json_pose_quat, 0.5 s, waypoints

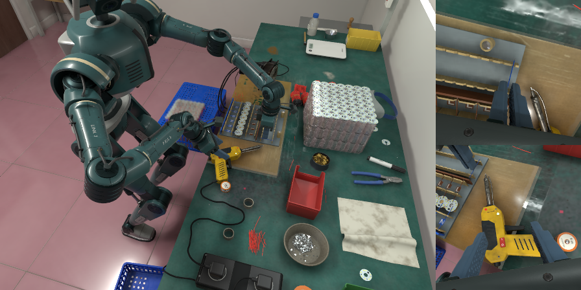R 438 -138 101, 55 31 -78, 48 -87 -1, 62. L 585 25 43, 0 0 -100, -7 -100 0, 5. Base. Camera 550 -822 868, -12 67 -73, 98 19 1
{"right": {"position": [0.438, -0.138, 0.101], "rotation": [0.086, -0.913, -0.235, -0.324], "gripper": 0.062}, "left": {"position": [0.585, 0.025, 0.043], "rotation": [0.001, 0.999, -0.036, 0.002], "gripper": 0.005}, "base": [0.000, 0.000, 0.000]}

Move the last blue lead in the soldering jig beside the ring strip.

{"right": {"rotation": [0.086, -0.912, -0.235, -0.324]}, "left": {"position": [0.585, 0.026, 0.026], "gripper": 0.008}}
